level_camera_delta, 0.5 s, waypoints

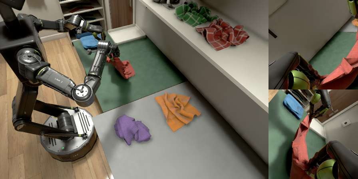R -137 756 915, 22 97 11, -8 -9 99, 0, tips 16 39 125, 23 50 126, 4 48 126, -12 47 122, -28 49 109. L -228 759 1123, 31 95 5, -94 31 -11, 0, tips 17 -39 123, 23 -46 124, 5 -48 126, -13 -47 122, -28 -49 109. Base. Camera 1803, 0 76 65, 100 0 0

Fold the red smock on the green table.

R540437523506509492500t502529487i496485493m501493496r500501500l500500500 L533437533507508493500t502480491i496511494m500508496r500500500l500500500 B500500500
